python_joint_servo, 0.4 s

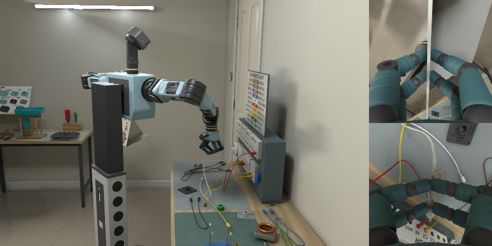R joints 46 101 -74 133 -105 64 117, 300 -366 199, 3 0 -100, -19 98 0, 0, tips 19 -5 110, 19 7 110, -19 9 108, -19 -11 108. L joints 93 111 -85 113 -87 113 2, 247 519 360, -25 0 -97, 97 0 -25, 0, tips 19 4 129, 19 -9 129, -19 -9 130, -19 3 129. Torso joints 843. Base. Camera -796 -1581 713, 59 78 -21, 80 -60 1
right.servo_j([0.806, 1.754, -1.296, 2.330, -1.836, 1.113, 2.037])
right.gripper.move(0.000)
right.move_thumb(0.019, -0.005, 0.110)
right.move_index(0.019, 0.007, 0.110)
right.move_middle(-0.019, 0.009, 0.108)
right.move_ring(-0.019, -0.011, 0.108)
left.servo_j([1.624, 1.933, -1.477, 1.971, -1.519, 1.964, 0.040])
left.gripper.move(0.000)
left.move_thumb(0.019, 0.004, 0.129)
left.move_index(0.019, -0.009, 0.129)
left.move_middle(-0.019, -0.009, 0.130)
left.move_ring(-0.019, 0.003, 0.129)
torso.move(0.843)
base.move(0.000, 0.000, 0.000)

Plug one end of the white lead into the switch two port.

right.servo_j([0.873, 1.822, -1.247, 2.167, -1.688, 1.152, 2.521])
right.move_thumb(0.019, 0.002, 0.104)
right.move_index(0.019, -0.004, 0.101)
right.move_middle(-0.019, 0.001, 0.102)
right.move_ring(-0.019, -0.003, 0.102)
left.servo_j([1.625, 1.930, -1.474, 1.972, -1.519, 1.969, 0.043])
left.move_thumb(0.019, -0.014, 0.118)
left.move_index(0.018, 0.024, 0.105)
left.move_middle(-0.018, 0.029, 0.097)
left.move_ring(-0.018, -0.031, 0.101)
